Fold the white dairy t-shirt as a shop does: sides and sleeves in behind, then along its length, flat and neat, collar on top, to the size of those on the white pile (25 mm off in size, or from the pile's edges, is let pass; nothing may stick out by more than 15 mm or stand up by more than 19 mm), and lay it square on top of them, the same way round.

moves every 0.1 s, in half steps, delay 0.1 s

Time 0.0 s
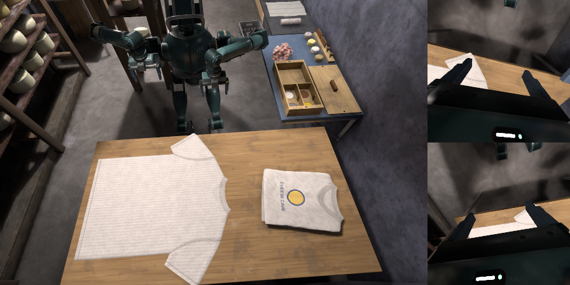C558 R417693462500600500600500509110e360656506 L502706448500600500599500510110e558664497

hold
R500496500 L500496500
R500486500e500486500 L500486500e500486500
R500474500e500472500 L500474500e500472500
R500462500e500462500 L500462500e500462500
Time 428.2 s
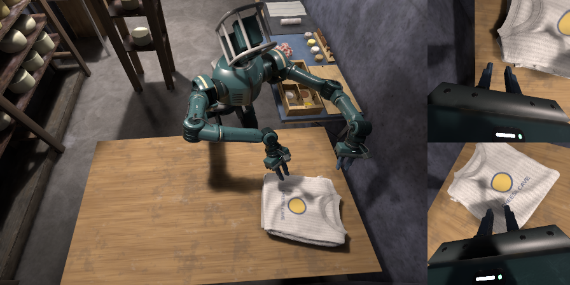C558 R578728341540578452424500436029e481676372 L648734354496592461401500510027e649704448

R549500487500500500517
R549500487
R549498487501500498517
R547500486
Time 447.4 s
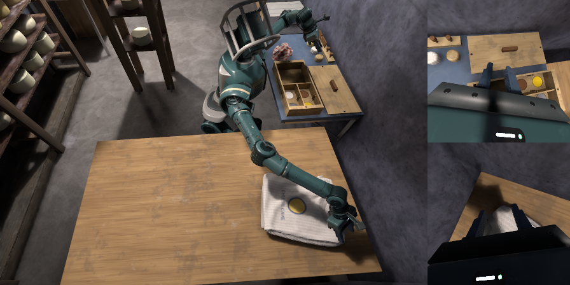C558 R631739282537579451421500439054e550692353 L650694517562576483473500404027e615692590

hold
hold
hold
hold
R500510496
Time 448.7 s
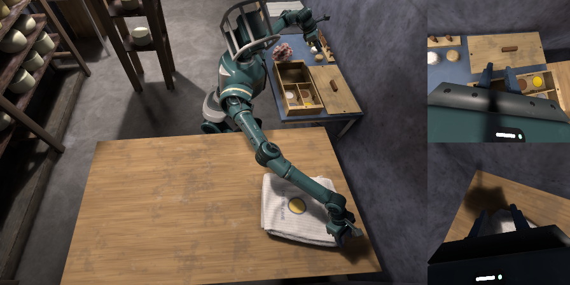C558 R631748278537579451421500439049e555697354 L650694517562576483473500404027e615692590

R501514498
R500516500
R500514500
R500508500
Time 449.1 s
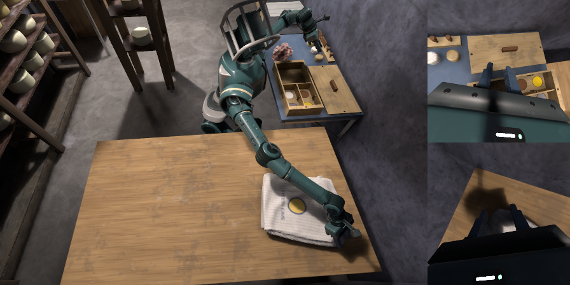C558 R632751278537579451421500439049e556698354 L650694517562576483473500404027e615692590

hold
R500500500
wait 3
R500500500500500500492
hold
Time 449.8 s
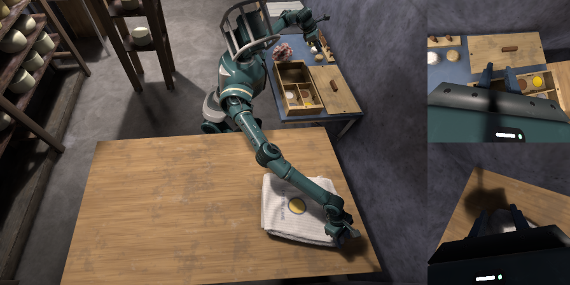C558 R632751278537579451421500439049e556699354 L650694517562576483473500404027e615692590

hold
hold
R500500500500500500495
hold
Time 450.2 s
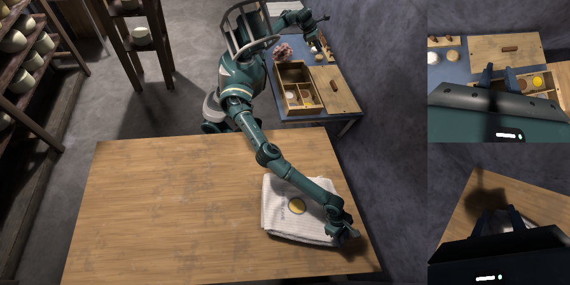C558 R632751278537579451421500439041e556699354 L650694517562576483473500404027e615692590

hold
hold
R500500500500500500494
hold
hold
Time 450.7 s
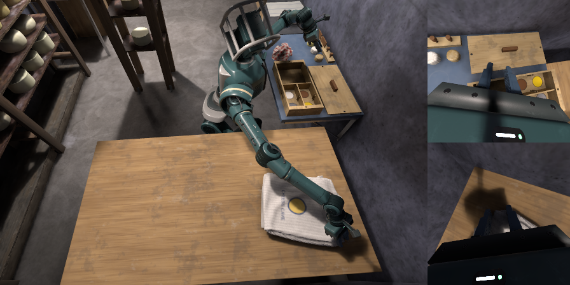C558 R632751278537579451421500439030e556699354 L650694517562576483473500404027e615692590

hold
R500500500500500500494
hold
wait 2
R500500500500500500494
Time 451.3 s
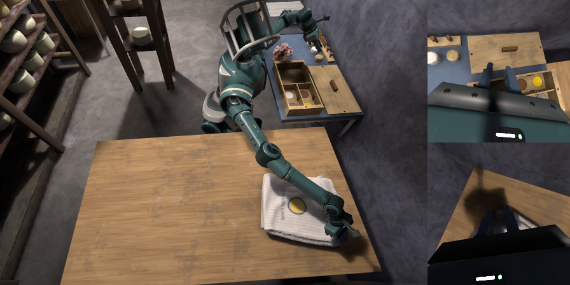C558 R632751278537579451421500439024e556699354 L650694517562576483473500404027e615692590

hold
hold
hold
R500500500500500500493
hold
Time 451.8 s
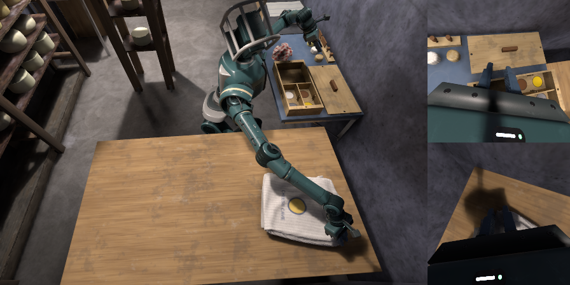C558 R632751278537579451421500439018e556699354 L650694517562576483473500404027e615692590

hold
hold
R500500500500500500494
R500500500500500500494
hold
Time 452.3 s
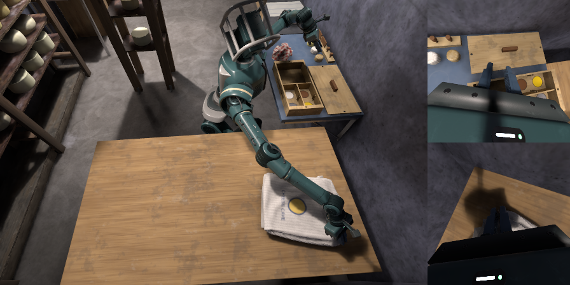C558 R632751278537579451421500439004e556699354 L650694517562576483473500404027e615692590

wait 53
R498496504
R496492509
R492486512
R491482514
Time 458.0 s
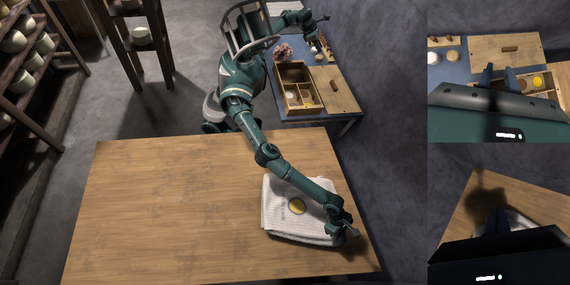C558 R631750278537579451420500439003e554698354 L650694517562576483473500404027e615692590

R490480515
R489478519
R487478518
R489478519
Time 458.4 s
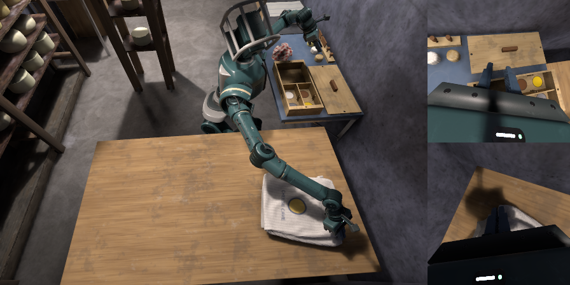C558 R629746282537579451420500439003e548695352 L650694517562576483473500404027e615692590

R490480517e478486496
R490482515e481484498
R492484512e486492498
R494488508
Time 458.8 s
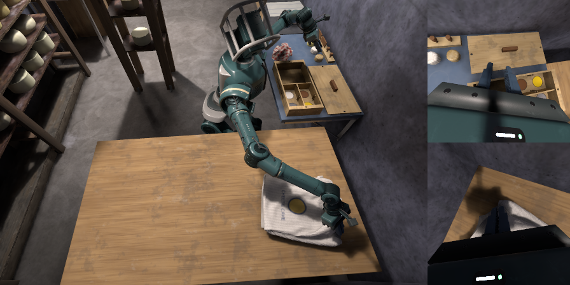C558 R627742286537579451421500439003e543692351 L650694517562576483473500404027e615692590

hold
R501498503
hold
hold
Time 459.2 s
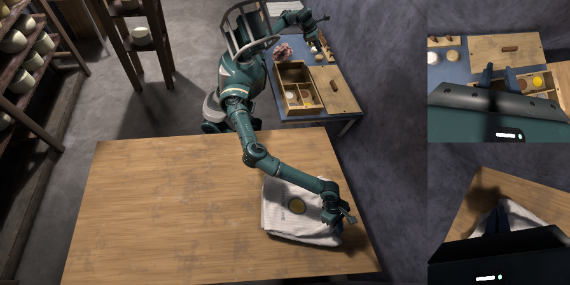C558 R626740287537579451420500439003e541692351 L650694517562576483473500404027e616692590

hold
hold
R495494506
R491486514
R490480517502502501500
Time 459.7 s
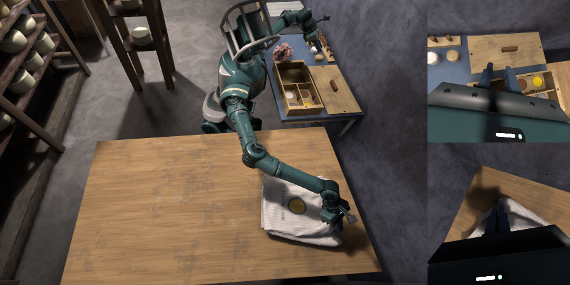C558 R626740288537579451421500439003e540692351 L650694517562576483473500404027e616692590

R489478519
R488476521
R486476520502500501500
R485476522
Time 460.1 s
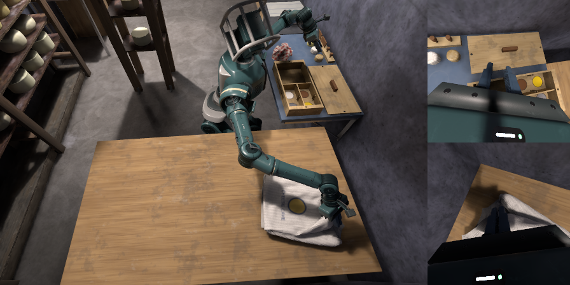C558 R623735293537580452420500440003e536691351 L650694517562576483473500404027e616692590

R486474524501500503500
R484472525
R484470525502502501500
R483470527
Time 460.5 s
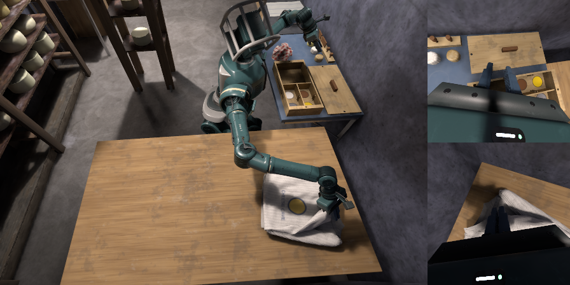C558 R620729298536580452420500440003e531690350 L650694517562576483473500404027e616692590

R485470528502500501500
R484470530503500504500
R482470529
R483468527502502501500
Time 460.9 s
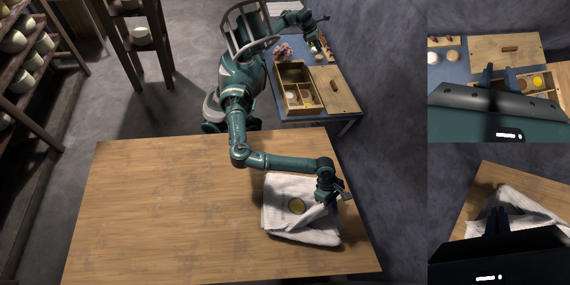C558 R616722304534581453420500441003e527690350 L650694517562576483473500404027e616692590

R483470527502502501500
R485472528
R485470526502500501500
R485470526
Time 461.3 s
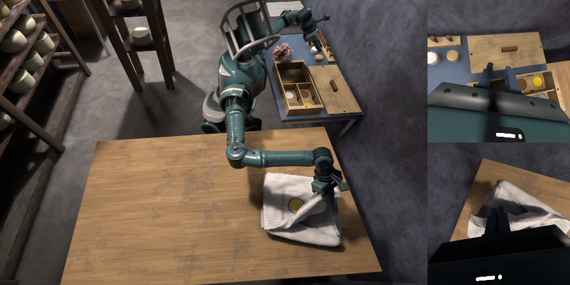C558 R613715310534582454419500441003e524691350 L650694517562576483473500404027e616692590

R485474526502500501500
R486476524501502503500
R485476522503502504500
R488476521
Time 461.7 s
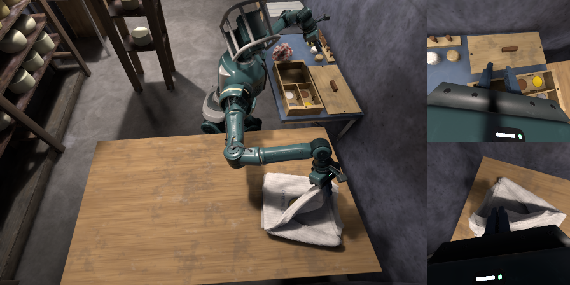C558 R610709316532583454419500442003e523690351 L650694517562576483473500404027e616692590

R489478519
R490482517
R490484515502500501500
hold
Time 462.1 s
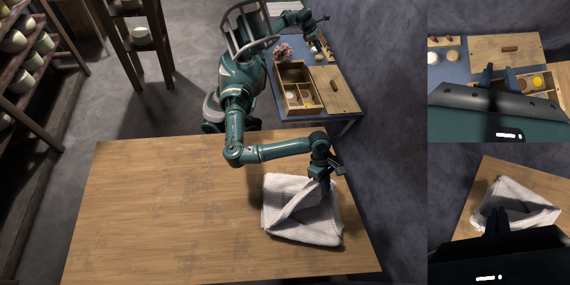C558 R607705320532583455419500442003e522690351 L650694517562576483473500404027e616692590

R498496504
R500500500
hold
hold
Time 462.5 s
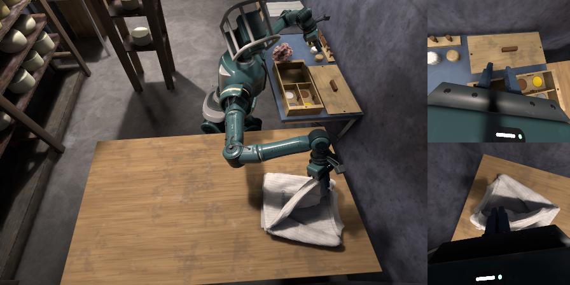C558 R607704321532584455419500442003e522689351 L650694517562576483473500404027e616692590

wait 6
R498506508
R496514514502502501500
R495520515
R494522517502502501500
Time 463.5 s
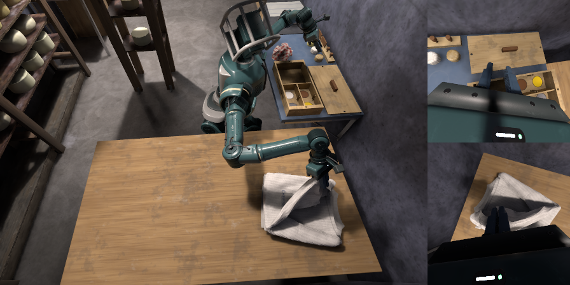C558 R606706322531584456418500442003e522690351 L650694517562576483473500404027e616692590

R492524521504502502500
R492524523
R492528525504502502500
R492530525505502503500
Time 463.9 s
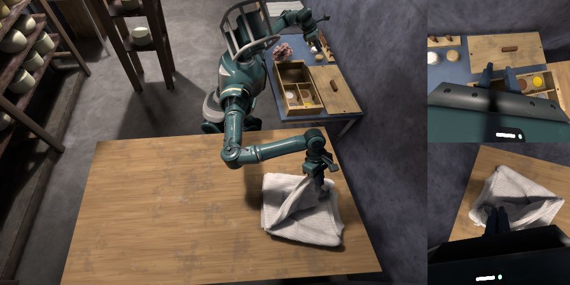C558 R605711326530585457418500443003e520693350 L650694517562576483473500404027e616692590

R492532527505502504500
R491532529503502504500
R491534529504502502500
R489534528505502503500
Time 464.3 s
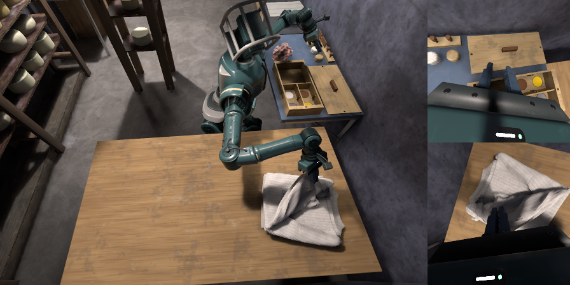C558 R603717332527587458417500445003e518695350 L650694517562576483473500404027e616692590

R488536530505502503500
R490536531504502502500
R490536531503502504500
R490534531505502504500
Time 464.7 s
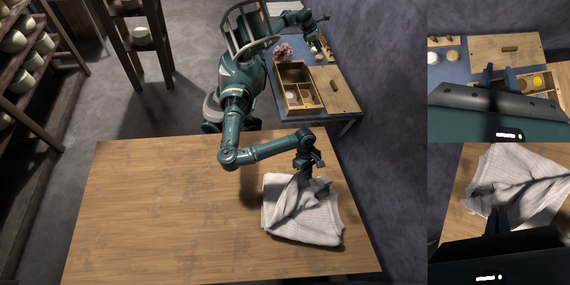C558 R601725339526588461416500446003e516698350 L650694517562576483473500404027e616692590

R491534529505502503500
R491532529505502503500
R492530527504502502500
R492530527504502502500
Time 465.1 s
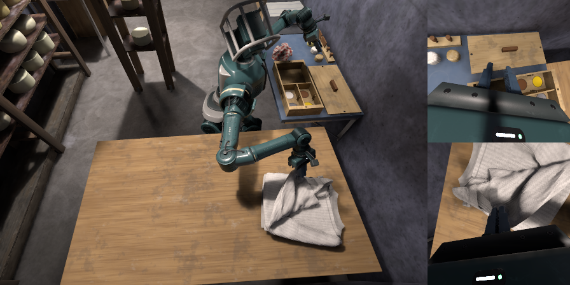C558 R599732345523590463415500447003e515699351 L650694517562576483473500404027e616692590

R491530524504502502500
R492528523504502502500
R492524521
R495522520503500504500
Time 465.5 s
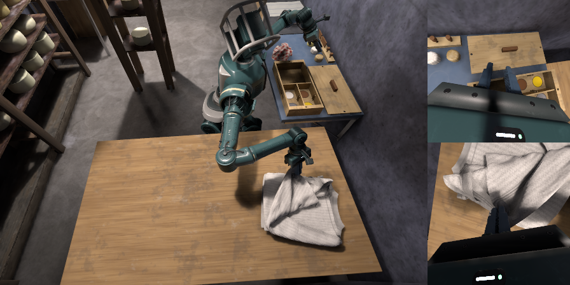C558 R597739351521591465414500449003e514700351 L650694517562576483473500404027e616692590

R495518515
R496516514502502501500
R497510507
hold
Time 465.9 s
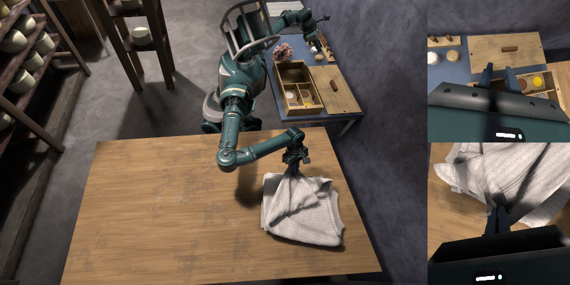C558 R595743355520592466414500449003e514701351 L650694517562576483473500404027e616692590

hold
hold
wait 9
R501500503500500500507
hold
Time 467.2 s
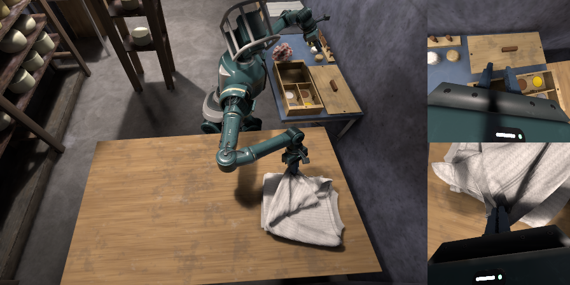C558 R595743355520592466414500450004e514701351 L650694517562576483473500404027e616692590

R500500500
hold
R500500500500500500511
R500500500
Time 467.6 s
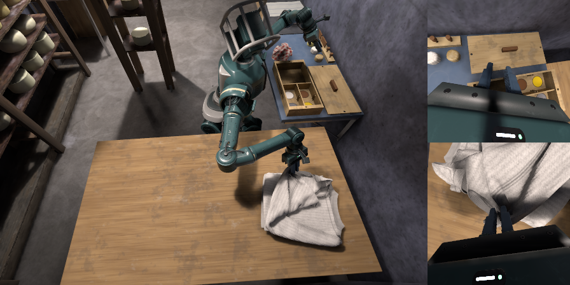C558 R595743355520592466414500450015e514701351 L650694517562576483473500404027e616692590

hold
hold
R500500500500500500511
hold
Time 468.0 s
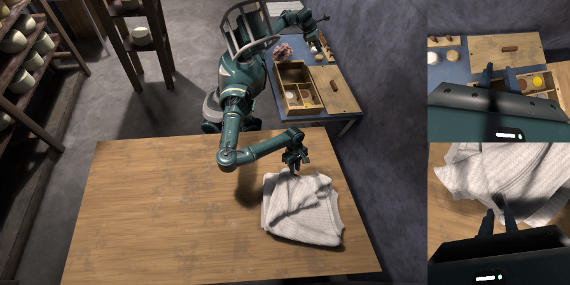C558 R595743355520592466414500450026e514701351 L650694517562576483473500404027e616692590

hold
hold
R500500500500500500505
hold
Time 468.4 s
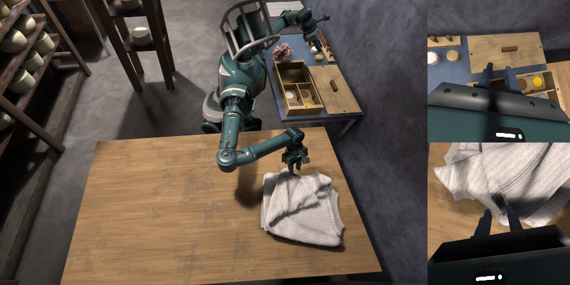C558 R595743355520592466414500450037e514701351 L650694517562576483473500404027e616692590

R500494500
R499482497
R500468496
R498460495
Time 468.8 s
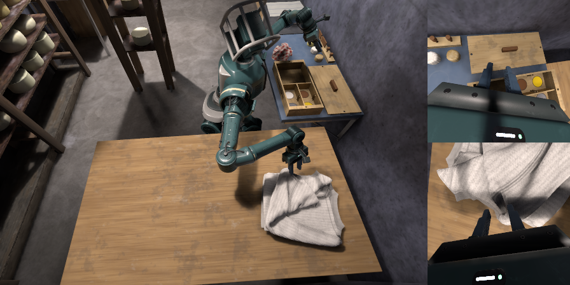C558 R595741355520592466414500450037e514701351 L650694517562576483473500404027e616692590

R500458496
R500464496
R500474496
R499488497
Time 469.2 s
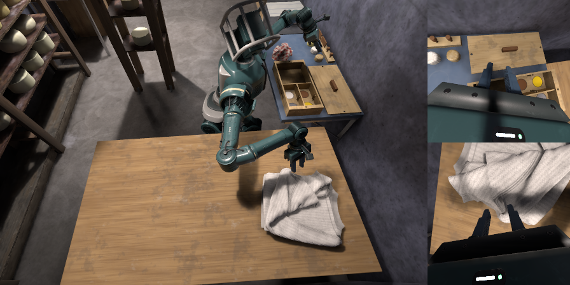C558 R595732354520592466414500450037e515699350 L650694517562576483473500404027e616692590

R500496500
hold
hold
R506498478500492500500
R512494455498484499500
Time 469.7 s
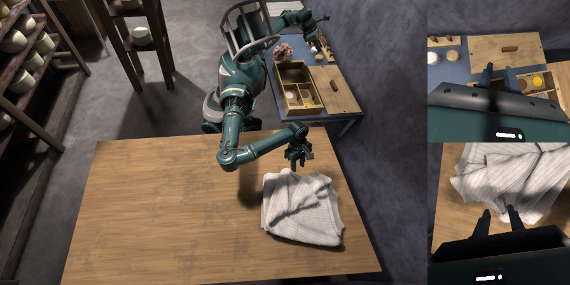C558 R595731353520592466414500450037e515699350 L650694517562576483473500404027e616692590

R515492445498482499500
R514492447498484499500
R516492448499484497500
R516492448497482496500
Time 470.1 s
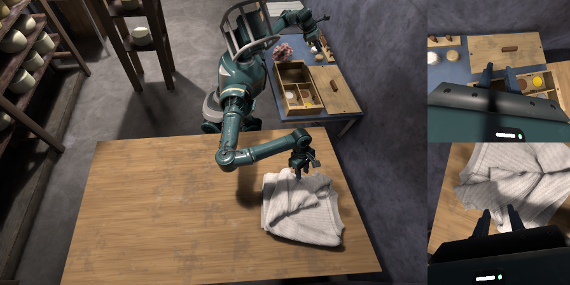C558 R598730343524592468420500440037e514700351 L650694517562576483472500404027e616692590

R514492447496482498500
R514492447498482499500
R516492448499482497500
R516492448497482496500
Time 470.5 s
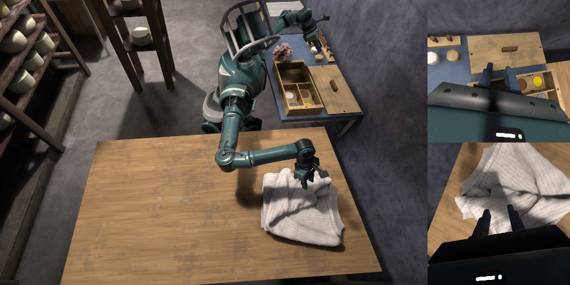C558 R601728331529591471429500429037e514700351 L650694517562576483473500404027e616692590

R516492448496484498500
R514492451498484499500
R509494471498490499500
R502498490
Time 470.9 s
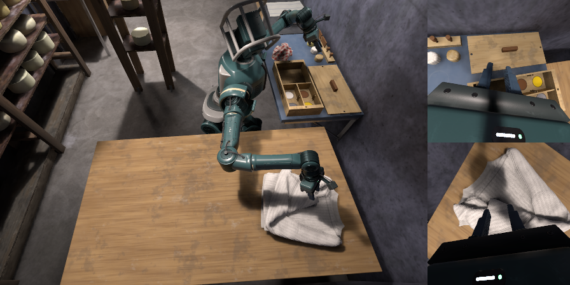C558 R605727320534590474439500421037e516698350 L650694517562576483473500404027e616692590

hold
hold
hold
hold
R508510479500494500503
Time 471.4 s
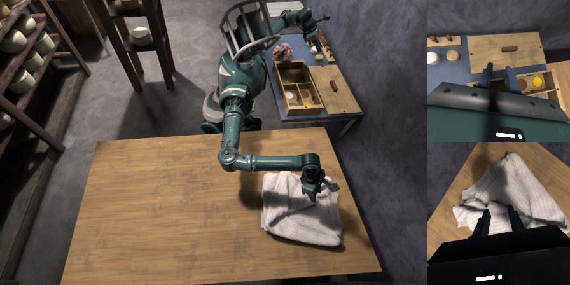C558 R605726319535590474440500420037e517698350 L650694517562576483473500404027e616692590

R515520459500488500500
R518524449500486500500
R519522449500486500500e524482500
R519522451500486500500e527482499
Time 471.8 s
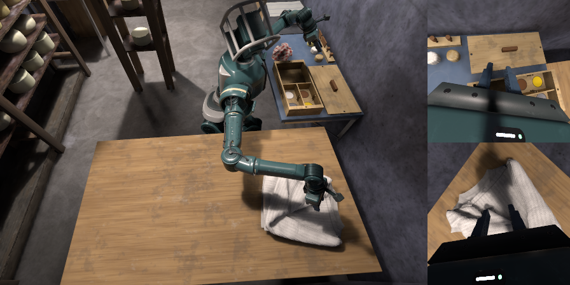C558 R608731310537590477447500415040e520697350 L650694517562576483473500404027e616692590

R519518451498486499500
R517524450500488500500
R517524450500488500500
R515526463498490499500
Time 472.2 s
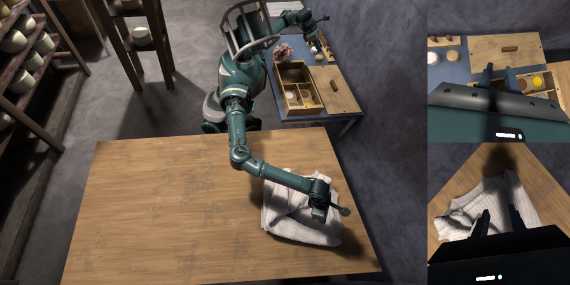C558 R612736299539590481456500410040e527694350 L650694517562576483473500404027e615692590

R512530475498494499500
R508532479500496500500
R509532480500496500500
R509532480500496500500
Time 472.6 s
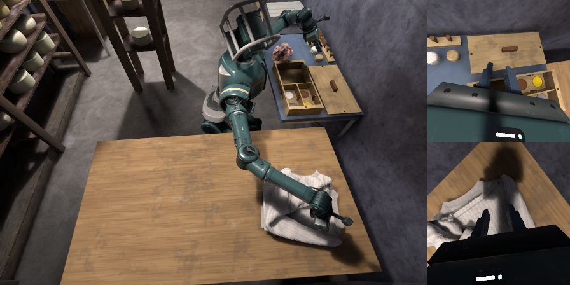C558 R614742293540590483461500408040e534694350 L650694517562576483473500404027e615692590

R509530482500496500500
R506520487
hold
hold
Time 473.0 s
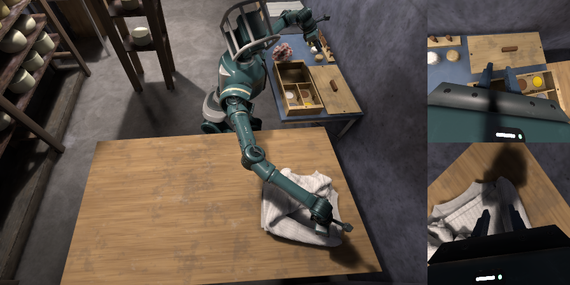C558 R616748290540590484463500407040e540696350 L650694517562576483473500404027e615692590

hold
R500508500
R500516500
R500518500
